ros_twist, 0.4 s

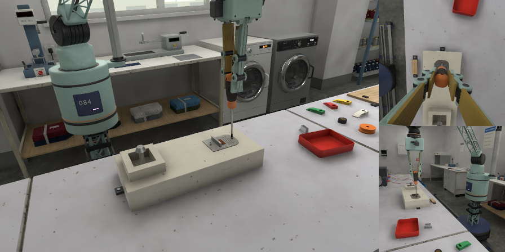R 883 363 249, 0 0 -100, 99 -10 0, 31. Camera 1455 -29 461, -82 36 -45, 43 90 -5

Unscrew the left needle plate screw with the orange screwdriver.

twist: {linear: {x: 0.005, y: 0.002, z: 0.000}, angular: {x: 0.00, y: 0.00, z: 1.58}}
gripper: {position: 0.001}
